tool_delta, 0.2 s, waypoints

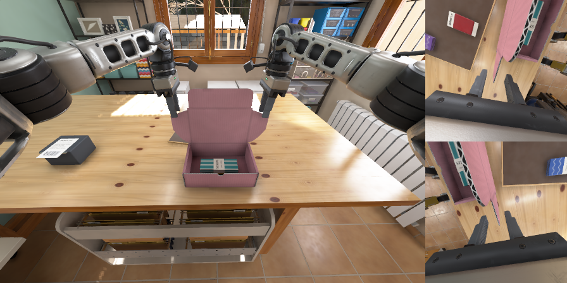R 179 231 467, -8 100 0, 0 0 100, 36. L -129 230 467, 9 100 0, 0 0 -100, 38. Base. Head 0 38. Camera 450, 0 62 79, 100 0 0

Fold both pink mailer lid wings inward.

R500502519500500500464 L501498520500500500462 B500500500
